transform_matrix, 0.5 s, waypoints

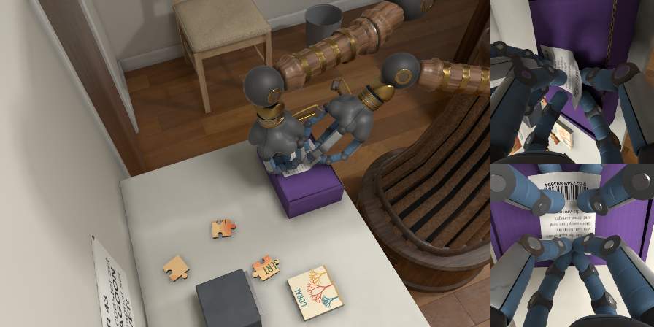R 685 -2 89, -17 1 -99, 73 67 -12, 6, tips 0 -14 179, 14 0 179, 0 12 178, -12 -1 178. L 599 0 97, 68 -3 -74, -55 -68 -48, 29, tips 0 26 179, 23 0 179, 0 -23 179, -24 0 179. Base. Camera 935 551 902, -15 -58 -80, -94 34 -6
right matrix: -0.663 0.730 -0.167 0.685 0.739 0.673 0.007 -0.002 0.118 -0.119 -0.986 0.089; gripper: 0.006; thumb: 0.000 -0.014 0.179; index: 0.014 0.000 0.179; middle: 0.000 0.012 0.178; ring: -0.012 -0.001 0.178
left matrix: 0.491 -0.549 0.676 0.599 -0.728 -0.685 -0.027 0.000 0.478 -0.479 -0.736 0.097; gripper: 0.029; thumb: 0.000 0.026 0.179; index: 0.023 0.000 0.179; middle: 0.000 -0.023 0.179; ring: -0.024 0.000 0.179
base: 0.000 0.000 0.000

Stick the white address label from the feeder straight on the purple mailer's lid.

right matrix: -0.663 0.729 -0.170 0.684 0.739 0.674 0.012 -0.002 0.123 -0.118 -0.985 0.084; gripper: 0.015; thumb: 0.000 -0.013 0.179; middle: -0.003 0.020 0.182; ring: -0.019 0.004 0.182
left matrix: 0.405 -0.475 0.781 0.586 -0.727 -0.685 -0.039 -0.002 0.554 -0.552 -0.623 0.101; gripper: 0.020; thumb: 0.000 0.021 0.175; index: 0.013 0.000 0.173; middle: 0.000 -0.013 0.173; ring: -0.013 0.000 0.173
